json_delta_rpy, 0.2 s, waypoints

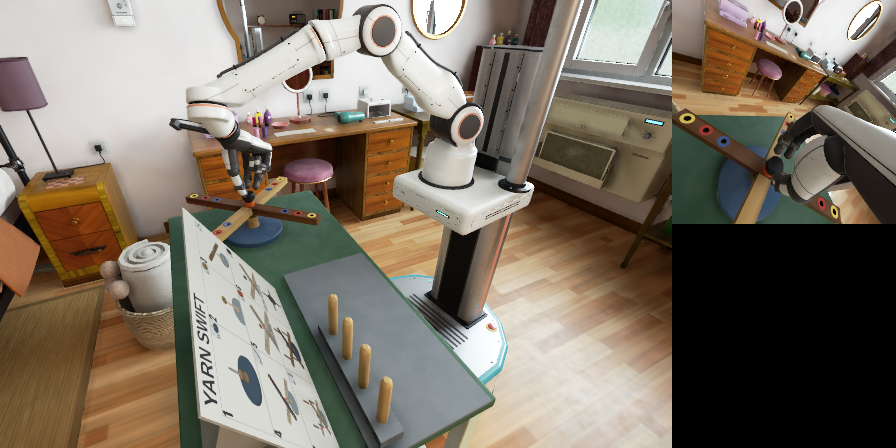R 616 -265 161, 1 -1 -100, -77 -63 0, 32, tips 15 38 176, 35 89 178, 9 94 178, -13 61 79, -32 59 72. Base. Camera 882 619 577, -47 -71 -53, -84 55 0

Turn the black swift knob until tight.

{"arm": {"position": {"x": -1.0, "y": 12.8, "z": 27.0}, "rotation": {"roll": 0.0, "pitch": 0.2, "yaw": 0.0}, "grip": 0.25, "thumb": {"thumb_x": 3.0, "thumb_y": 0.0, "thumb_z": 0.0}, "index": {"index_x": -1.0, "index_y": 4.0, "index_z": 0.0}, "middle": {"middle_x": -0.1, "middle_y": -0.7, "middle_z": -0.2}, "ring": {"ring_x": -1.0, "ring_y": -4.0, "ring_z": 4.0}, "little": {"little_x": 1.0, "little_y": 0.0, "little_z": 4.0}}, "base": {"forward": 0.0, "left": 0.1, "turn_left": 0.0}}
